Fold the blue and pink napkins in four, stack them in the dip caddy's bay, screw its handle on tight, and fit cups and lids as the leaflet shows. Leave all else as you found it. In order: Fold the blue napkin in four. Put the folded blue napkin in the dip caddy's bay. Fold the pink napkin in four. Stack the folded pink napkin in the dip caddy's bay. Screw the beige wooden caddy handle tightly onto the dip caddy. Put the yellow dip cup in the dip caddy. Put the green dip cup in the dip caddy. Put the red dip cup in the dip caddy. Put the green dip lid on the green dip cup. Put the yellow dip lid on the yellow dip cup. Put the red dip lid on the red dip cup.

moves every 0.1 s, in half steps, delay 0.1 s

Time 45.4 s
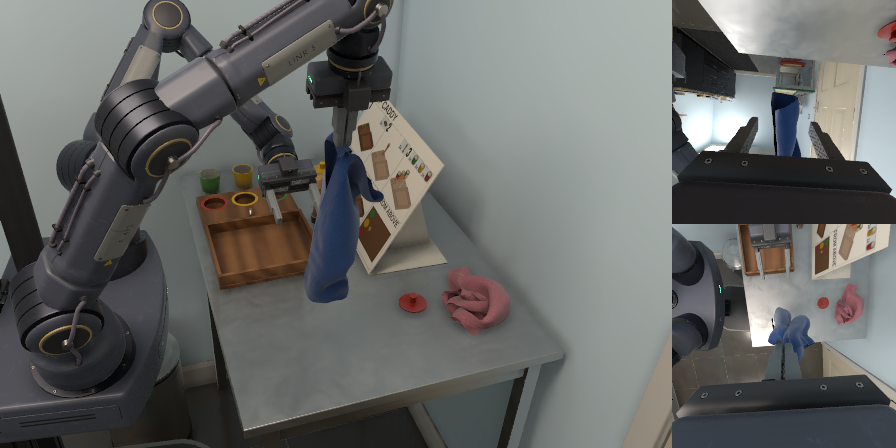C534 R502610468494598519595500531002e444582418 L484672505528531409596500529073e414603583

L498524404500514500494
L504524416
L507522424500504500494
L507520434
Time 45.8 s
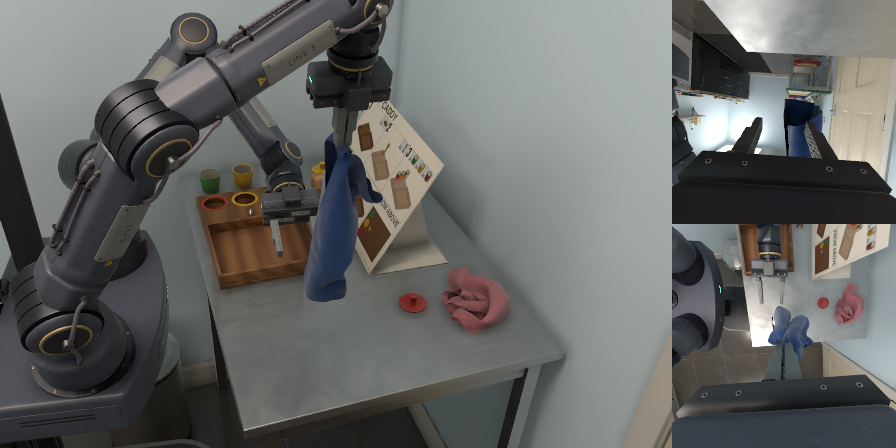C534 R502610468494598519595500531002e444582418 L485677486519531407598500520061e427611581

L507516444500500500493
L504510462
L502506476
L500502488
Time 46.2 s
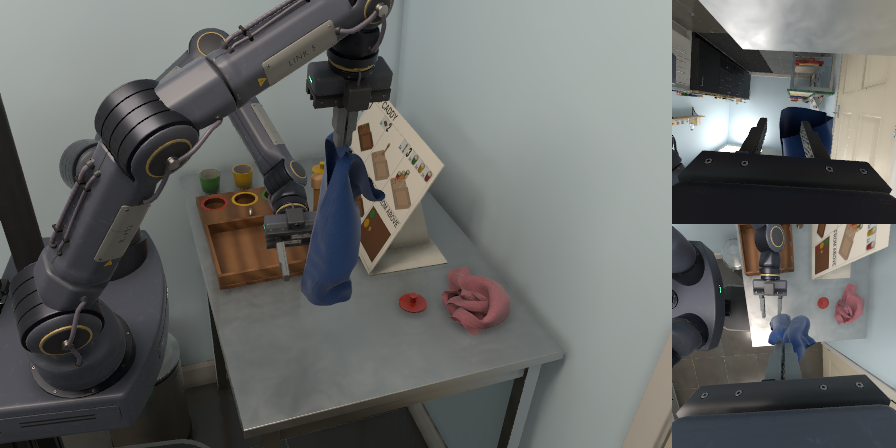C534 R502610468494598519595500531002e444582418 L487681474518531407598500519048e436617578

hold
hold
L498500500
hold
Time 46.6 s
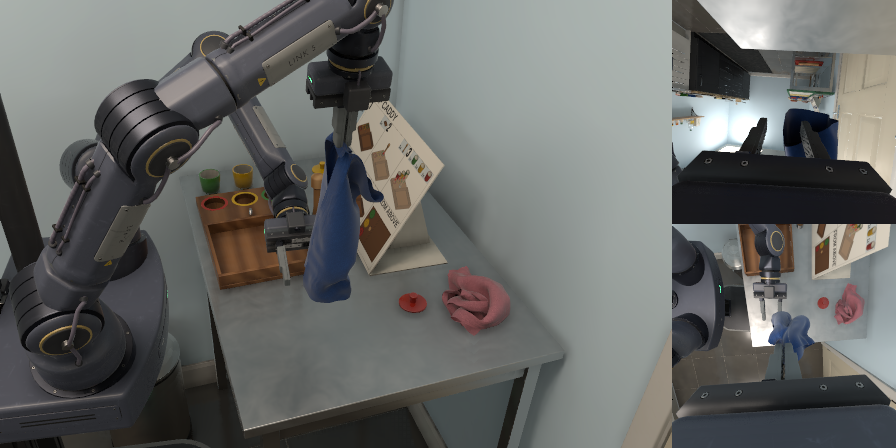C534 R502610468494598519595500531002e444582418 L487681473518531407598500519048e437618578

hold
hold
L498498500
hold
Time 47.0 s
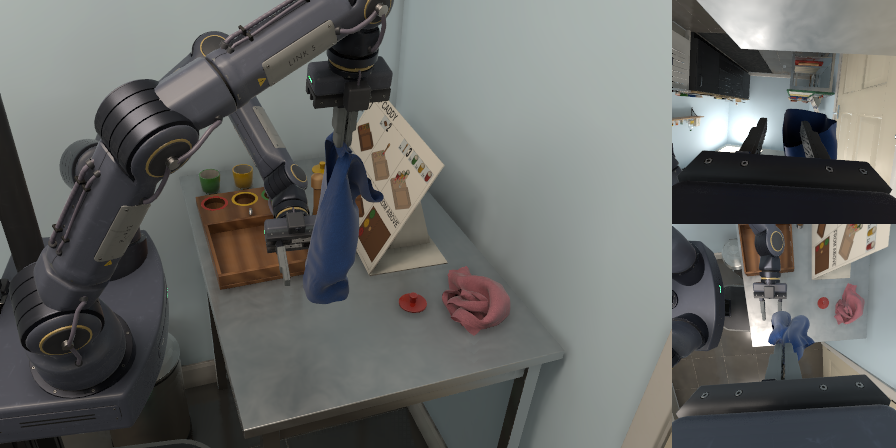C534 R502610468494598519595500531002e444582418 L487682473518531407598500519048e437618578

L498498502
hold
hold
hold
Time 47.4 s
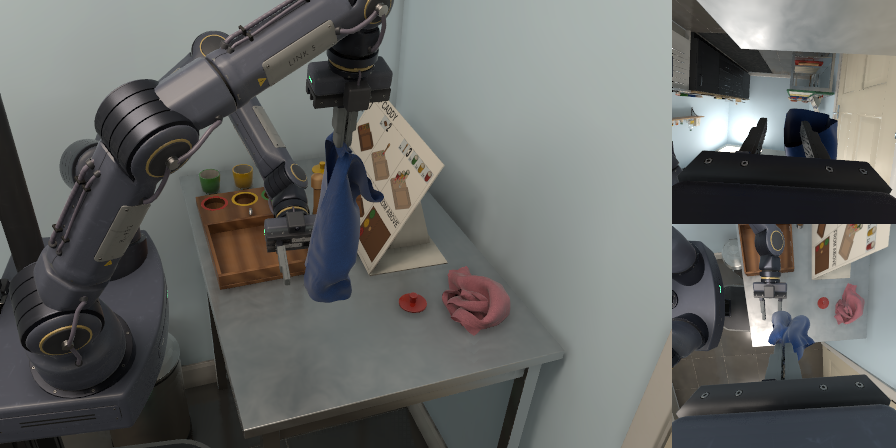C534 R502610468494598519595500531002e444582418 L487681473518531407598500519048e437618578

hold
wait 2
R496498499500500500490 L499498494500500500482
L500500490
L500500486
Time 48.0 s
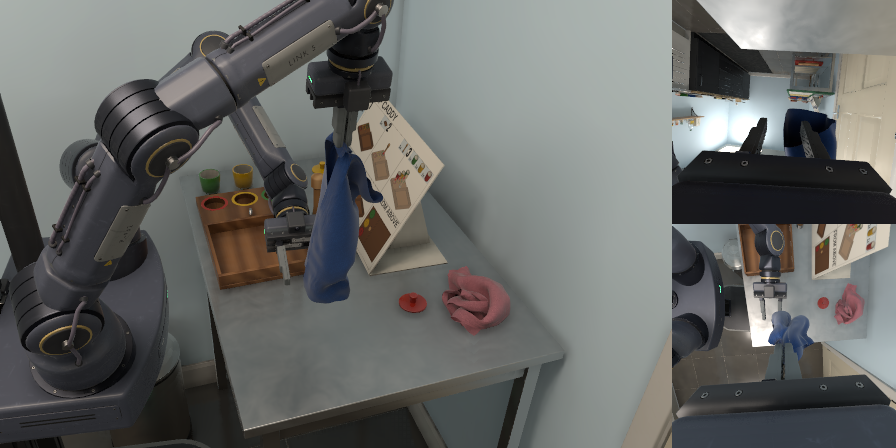C534 R502610468494598519595500531002e444582418 L487681473518531407598500519048e437618578

L501500484
L501500484
L500500486500500500470
L499500492
